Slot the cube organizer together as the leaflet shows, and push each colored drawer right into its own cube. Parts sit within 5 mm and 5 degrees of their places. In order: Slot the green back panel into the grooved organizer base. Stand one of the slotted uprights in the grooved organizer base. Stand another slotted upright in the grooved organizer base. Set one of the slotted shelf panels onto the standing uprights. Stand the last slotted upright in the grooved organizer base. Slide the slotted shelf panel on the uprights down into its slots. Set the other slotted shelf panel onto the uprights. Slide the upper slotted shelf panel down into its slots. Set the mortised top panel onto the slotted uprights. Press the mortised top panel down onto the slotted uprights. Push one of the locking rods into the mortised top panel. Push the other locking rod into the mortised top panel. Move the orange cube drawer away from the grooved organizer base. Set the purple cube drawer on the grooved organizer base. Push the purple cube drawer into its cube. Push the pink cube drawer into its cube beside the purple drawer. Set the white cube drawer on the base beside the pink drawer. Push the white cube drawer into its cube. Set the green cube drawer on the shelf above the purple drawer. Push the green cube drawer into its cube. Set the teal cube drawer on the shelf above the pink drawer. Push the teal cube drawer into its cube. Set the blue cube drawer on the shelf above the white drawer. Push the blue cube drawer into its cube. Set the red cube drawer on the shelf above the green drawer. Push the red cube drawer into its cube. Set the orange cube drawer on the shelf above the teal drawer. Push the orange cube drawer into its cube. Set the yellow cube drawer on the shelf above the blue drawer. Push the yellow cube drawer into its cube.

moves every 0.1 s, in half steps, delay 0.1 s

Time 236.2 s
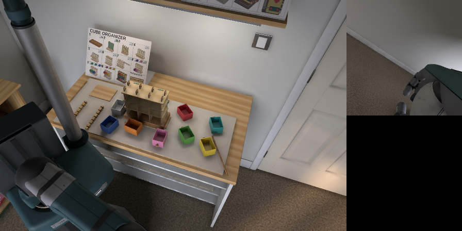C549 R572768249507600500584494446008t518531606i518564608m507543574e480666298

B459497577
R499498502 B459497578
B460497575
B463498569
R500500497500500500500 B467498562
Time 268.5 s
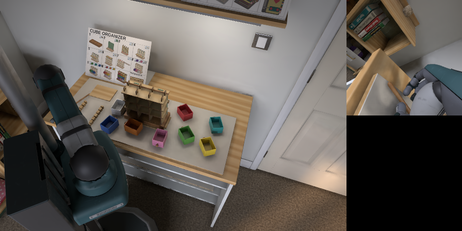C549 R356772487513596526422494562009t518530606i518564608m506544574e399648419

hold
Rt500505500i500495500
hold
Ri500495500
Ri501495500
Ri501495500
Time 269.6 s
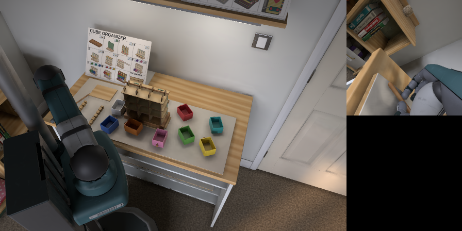C549 R356772487513596526422494562001t518532606i519554608m506544574e399648419

Rt500504499
Ri501497499m500500497
Rm500500497
R500502500t501504499m500500497
Rm500500497
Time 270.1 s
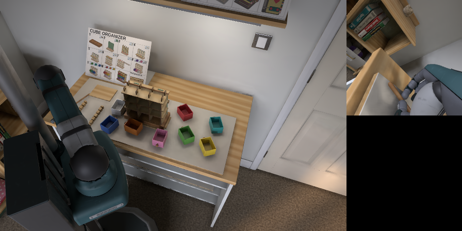C549 R356772487513596526422494562000t517535606i520554608m507544569e399648419

Rm500500497
Rm500500497
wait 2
R500494500t500505498i500496498m500501498
R500484500i500495498
R500468500m500501498
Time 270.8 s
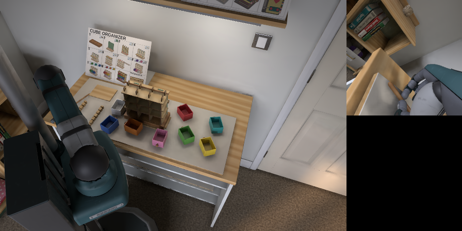C549 R356772487513596526422494562000t517535606i519554608m507545564e399647418

R500452500t501503499i501497499
R502430501t501502499m500499502
R502420501m500499503
R500444500m500499503
R501478498i500498498m500500502
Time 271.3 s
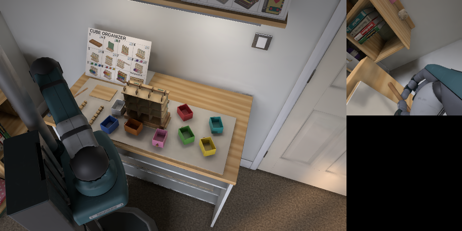C549 R356756487512596526422493562000t518535607i520553608m507544566e402635415

hold
Rm500500501
R504494501500502500500
R529462505500506500500
R557430509498508499500
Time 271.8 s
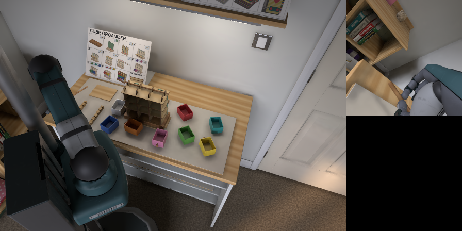C549 R356755487513596526422494562000t518535607i519554608m507544567e402634414

R572412508498510499500t500503499
R575410508498512499500i500497499
R574410509498512499500t500504498i500496498m500500499
R575410510498512499500i501496498m500500498
R578410510498512499500t501505497m500500497
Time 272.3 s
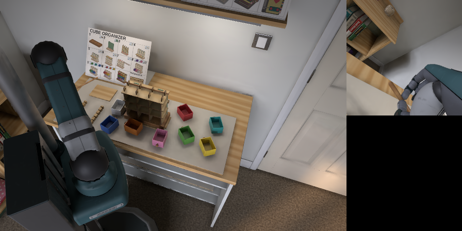C549 R375731489516596524429494570000t518535607i519554608m507544567e416613406

R578410510500512497500t501506497i501495497
R575410510500512497500m500501498
R571416510498512499500
R548446507498508499500m500501499
hold
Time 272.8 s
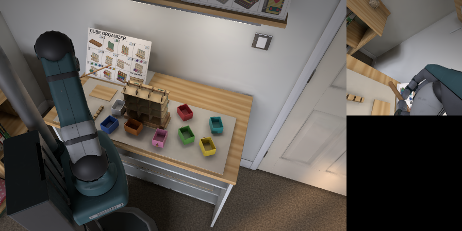C549 R393709490519596521437495577000t518535607i519554608m507545564e427601396

R505498504t500505498i501496498m500500499
Rt500503498i501497498m500499500
Rt500502499i500498499m500499502
Rm500499503
R502500501m500500503 B500500498
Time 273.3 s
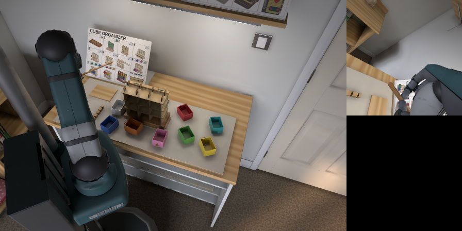C549 R394708491519596521437496578000t518535607i519554608m507544564e427601396

Rm500500503 B500500490
B501500478
R504500498 B501500465
B501500455
B502500445
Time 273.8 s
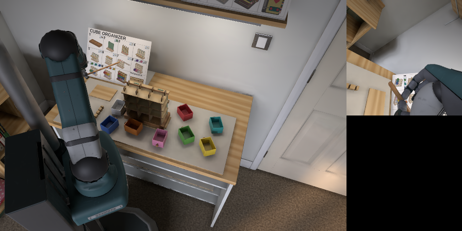C549 R403708493521596520442496581000t518535607i519554608m507544567e431601396

R500498500 B502500436
B502500429
R503500500 B502500424
B502500421
B502500420
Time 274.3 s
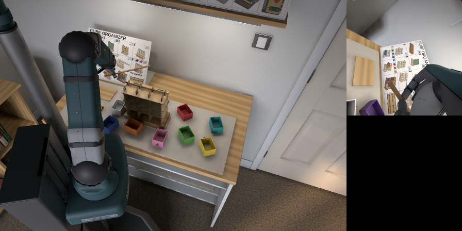C549 R441708495525596514463496593000t518535607i519554608m507544567e444600395

B503500419
R501498498500502500500 B503500421
B502500426
R500500500500500500500 B502500432
B502500439
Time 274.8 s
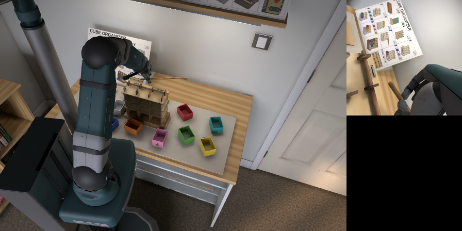C549 R489708485528596506494496600000t518535607i519554608m507544567e462601388

R500500500 B502500448
B501500458
B501500469
R497500500 B500500481
hold
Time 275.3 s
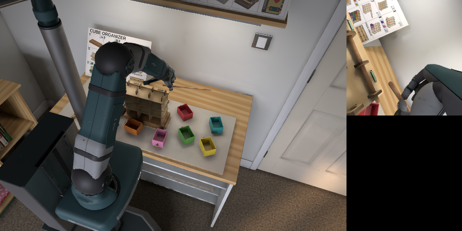C549 R511708474528596501510496599000t518535607i519554608m507544567e469601383

R497500500 B496500500
B489500501
B481500501
B474500501
B467500501
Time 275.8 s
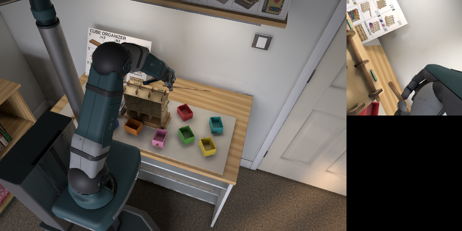C549 R508708475528596501510496599000t518535607i519554608m507544567e465601384

B460500500
B453500500
B447500500
B442500500
B438500500
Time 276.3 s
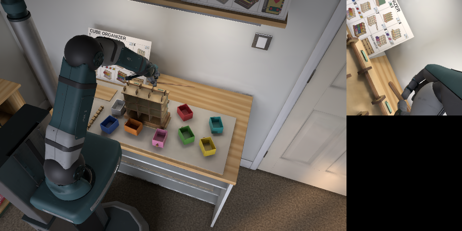C549 R484708483528596501510496599000t518535607i519554608m507544567e438601394

B434500500
B431500500
B428500500
B426500500
B426500500
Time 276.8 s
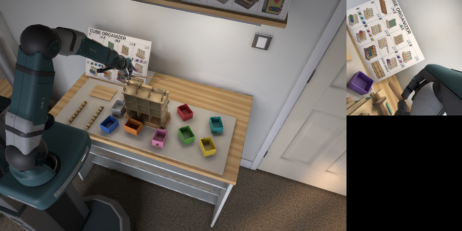C549 R450708495528596501510496599000t518535607i519554608m507544567e403601406

B427500500
B427500500
B428500500
B430500500
B434500500
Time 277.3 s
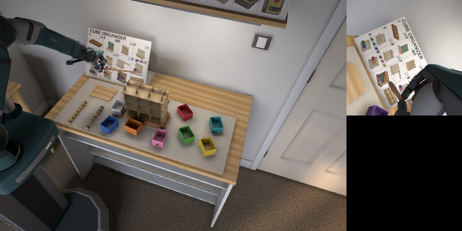C549 R414708508528596501510496599000t518535607i519554608m507544567e367601419

B438500500
B442500500
B447500500
B453500500
B460500500
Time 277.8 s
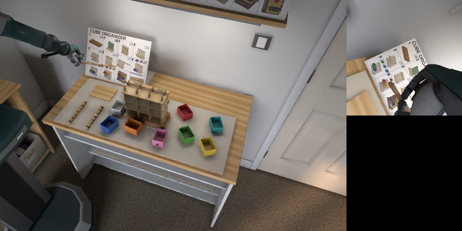C549 R384708519529596501510496599000t518535607i519554608m507544567e339601429

B466500500
B473500500
B480500500
B488500500
hold
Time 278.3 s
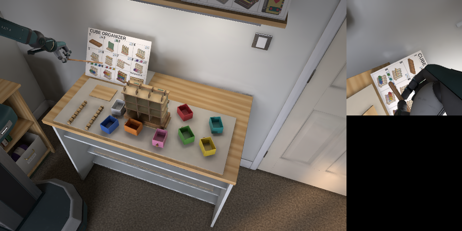C549 R370708524528596501510496599000t518535607i519554608m507544567e327601433

hold
R506502495 B500500500
R530512478500506500500
R557522456498512499500
R574528444498516499500
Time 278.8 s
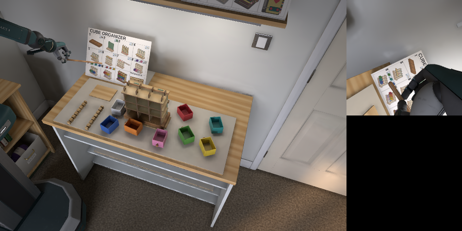C549 R373710521529596500513496599000t518535607i519554608m507544567e329601433

R578530442497518500500
R577530443498518499500i501497498
R577528443498518499500
R579530440498518499500t500503499
R574528444498516499500
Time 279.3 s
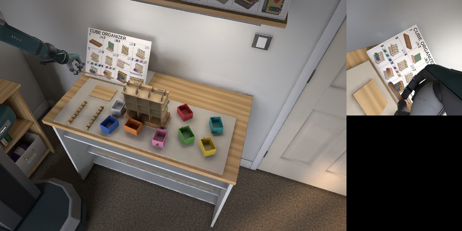C549 R393718506528596494528497596000t518535607i519553608m507544567e338603431

R548518464498510499500
R519506485t500502499
hold
hold
hold
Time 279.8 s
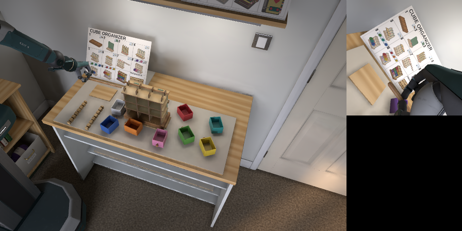C549 R401721500528596492534498594000t518535607i519553608m507544567e341605430

hold
R507498498
R514498498500502500500
R517498498500504500500
R517498498
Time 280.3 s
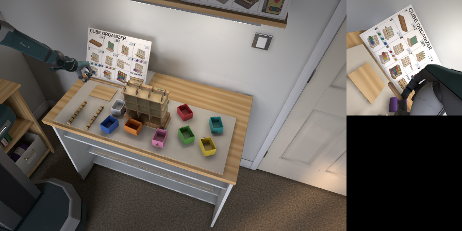C549 R403721499528596492535498594000t518535607i519553608m507544567e342605430

hold
R504498498
hold
hold
R503500500
R508502499500502500500
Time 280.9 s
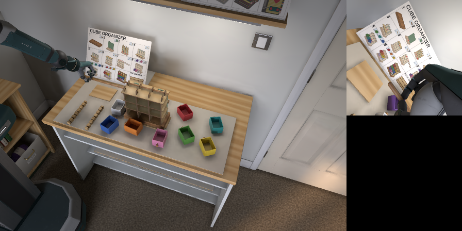C549 R405720499528596491536498593000t518535607i519553608m507544567e343605430

R512502497
R514500498500502500500
R514498498500502500500
R513500500500502500500
R508500499
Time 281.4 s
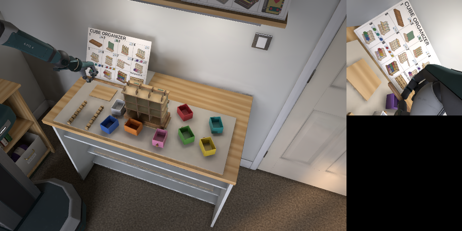C549 R408720499528596491537498593000t518535607i519553608m507544567e344606430

hold
hold
hold
R512500494493498502500
R524500486486496505500
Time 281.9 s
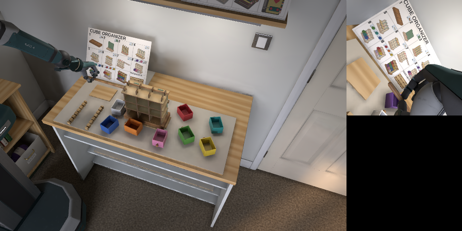C549 R409720499528596490538499593000t518535607i519553608m507544567e344606430

R531502483484496505500
R531502483484496505500
R532500485486498505500
R533498487489498504500
R531500489493500502500
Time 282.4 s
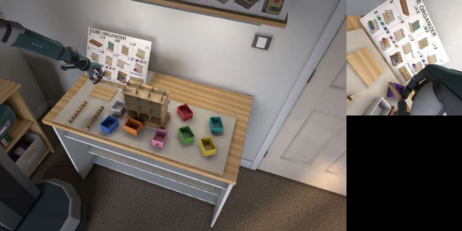C549 R417721494523595477534514593000t518535607i519553608m507544567e349610430

R529500489494500501500
R526500490494500501500
R526500490494500501500
R531500489494500501500
R535500487493500502500
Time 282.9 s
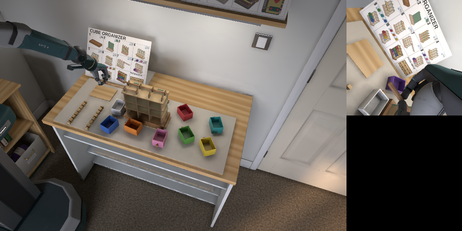C549 R425721491522594473534519592000t518535607i519553608m507544567e353613430

R537500488493500502500
R538500487494500501500
R537498485494500501500
R534500486
R531500489496500502500
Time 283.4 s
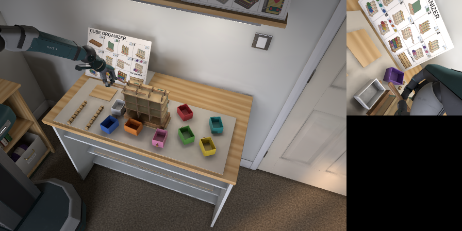C549 R434721488520592468533524591000t518535607i519553608m507544567e358617430

R527500491496500502500
R525500491
R523500490497500500500
R522500492497500500500
R522498492
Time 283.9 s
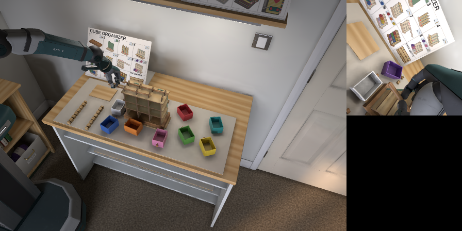C549 R440721485519592465533528590000t518535607i519553608m507544567e362621430

hold
R504500498
R500500500500500500500
hold
Ri500498499
Rt500501500i500499500
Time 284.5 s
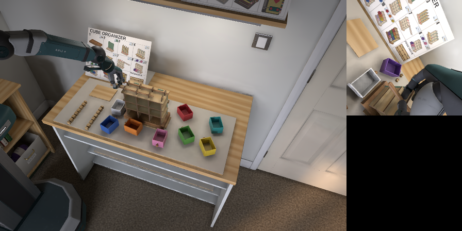C549 R442721485519591464533528590000t518535607i519553608m507544567e363622430

Rt500499500i500501500
Rt500496501i500503500
Rt500494501i500506500
Ri499508500m500500503
Rt500499499m500500505
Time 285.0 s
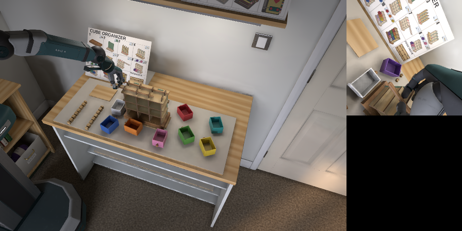C549 R442721485519591465533528590007t517530608i519559608m507544568e363622430

Rm500500505
R497500500498500503500t500502499m500500504
R485500503492504514500
R470502509486508525500
R465500513482510529500
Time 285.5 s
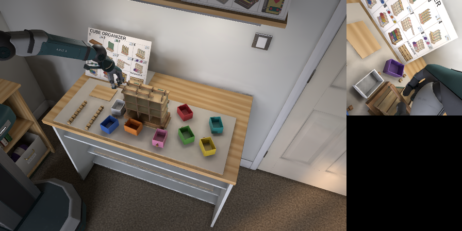C549 R439721485510591460533535588007t517531606i518562608m507544574e363625432

R463502512481510531500
R461502511479510530500
R461502511481510528500
R466498501483508522500
R475492490488506516500
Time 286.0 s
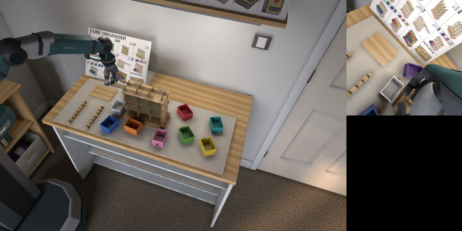C549 R428721487484582445528557577007t517531606i518562608m507544574e366636438

R490488480493504509500
R507490475
R526494477
R539498479
R546500483
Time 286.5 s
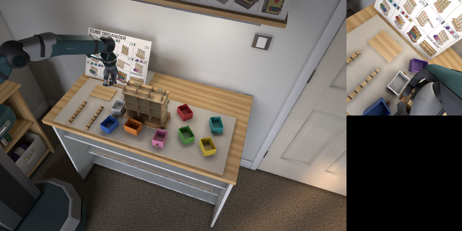C549 R431719482479580443527561575007t517531606i518562608m507544574e369638436

R545500484
R538500487
R531500489
R527500491
R525500491
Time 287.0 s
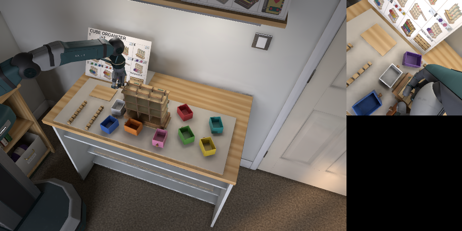C549 R440719479479580443527561575007t517531606i518562608m507544574e373648436

R515500494
hold
hold
hold
hold
R475486503501498498500
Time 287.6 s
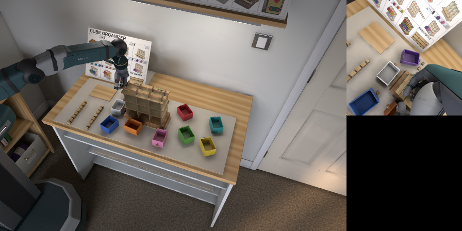C549 R442719478479580443527561575007t517531606i518562608m507544574e375654435

R452472503
R448446492
R465438480
R485456483
R495482494
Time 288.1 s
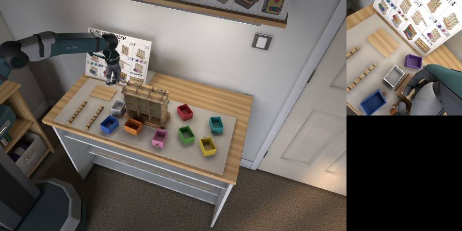C549 R433710477481580443527560576007t517531606i518562608m507544574e368633433

hold
hold
hold
R501500498t500497504i499505506m499500504
Rt500486514i498518516m499503521
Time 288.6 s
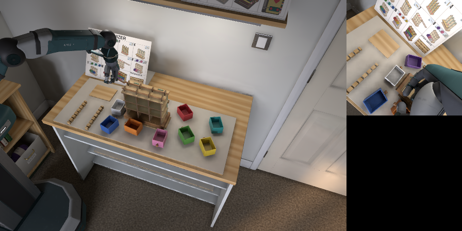C549 R433707476480580443527560575007t517531607i518562608m507544574e368631432

Rt500470518i501533517m498524543
Rt499463513i503536509m498548545
Rt500472504i505524501m499558529
Rt498485498i503511498
Rt498493498m500521500
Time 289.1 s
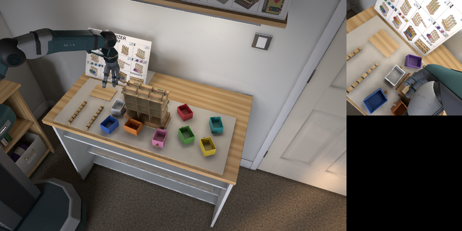C549 R433707476480580443527560575091t517493624i520604625m504594626e368631432

hold
Rm500503500
hold
hold
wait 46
R500496464507530491500t500515502i500491501m500490500
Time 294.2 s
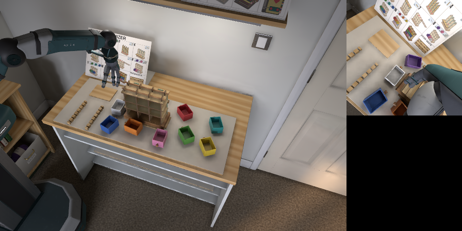C549 R433707476480580443527560575096t515488623i521604625m504607625e368631432

R500498429516558482500t500517502i500488501m500488500
R506508421519572482500t500516501i500490500m500488500
R516530437518576486500t500511500m500488500
R534556456516578492500t500511500i500494499m500488500
R543570465514578498500t500513500i500490500m500488500
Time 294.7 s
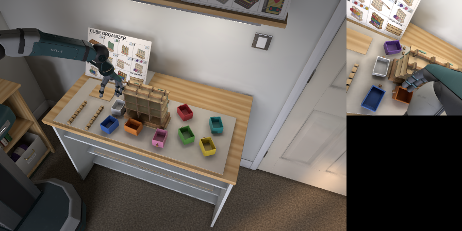C549 R436714461464590473575544550066t515509625i521591626m504588625e364616420

R544574466514576501500t500512500i500489500m500488500
R543576468516576499500t500510500i500489500m500488500
R542580479516576499500t500509500i500489500m500488500
R538582494517574501500t500509500i500488500m500488500
R536584513519572502500t500509500i500487500m500493500
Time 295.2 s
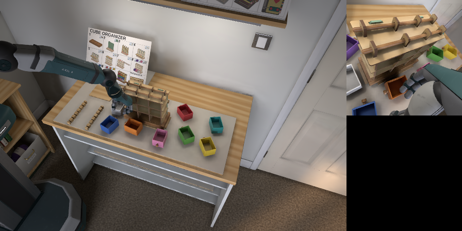C549 R446734457459590514591542496032t515524625i521573626m504570626e373627417

R530582526519568502500t500504500i500493500m500494500
R518554522513544500500t500500499i500498500m500499500
R507520508506516499500t501505498i500496498m500497499
Rt500500499i500498500m500499500
Rt500504499i500495499m500498499
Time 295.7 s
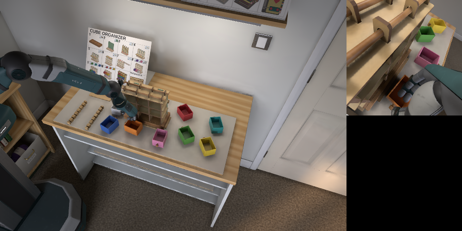C549 R451745461466587535585544471018t516531623i521563625m504564625e377635419

R500504503t500508498i500494499m500497499
R501520506t501514496i500491497m500495498
R501534508t501510497m500497499
R501528506t500493502i500505501m500502501
R502510504t499489504i500508503
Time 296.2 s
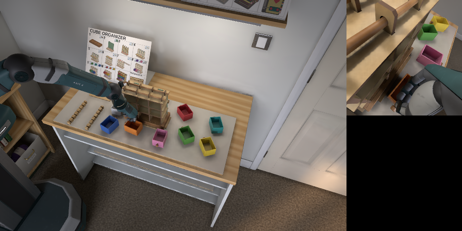C549 R451750462466587535585545471001t516542620i521555623m504560624e378638420

hold
hold
R500526497
R500550497
R501552498
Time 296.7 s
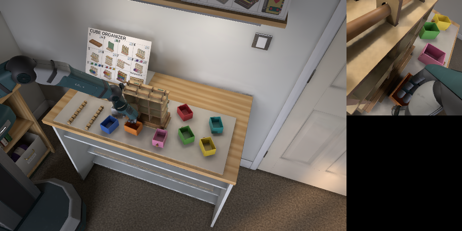C549 R451756462466587535585545471018t515530624i521563626m504563625e380643421

R500538500
R498522499
R500508500500500500500
R501500498
hold
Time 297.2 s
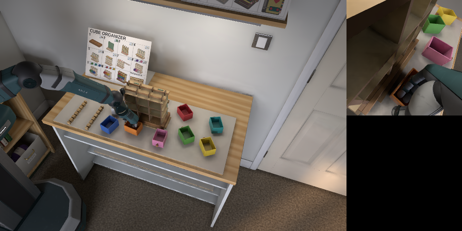C549 R451761462466587535585545471018t515530625i521563626m504563625e381647421

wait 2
Rt500506500i500494500m500496500
hold
Rt500506500i500493499m500495500
Rt500505500i500493499m500495500
Rt500505500i500494500m500495500
